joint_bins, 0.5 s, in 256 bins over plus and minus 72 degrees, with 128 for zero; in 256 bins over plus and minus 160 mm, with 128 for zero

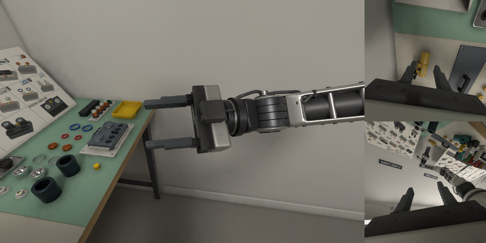R joints 111 51 -119 127 42 26 13, 340 18 237, -3 100 0, -82 -2 -57, 60. L joints 55 80 -36 53 74 -101 -53, 344 678 81, 0 0 -100, -36 -93 0, 44. Torso joints 369. Base. Camera 127 -9 397, 80 -9 -59, -11 -99 0

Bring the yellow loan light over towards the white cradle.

128 128 128 128 128 128 128 140 122 128 127 128 132 134 128 103 128 128 128 128
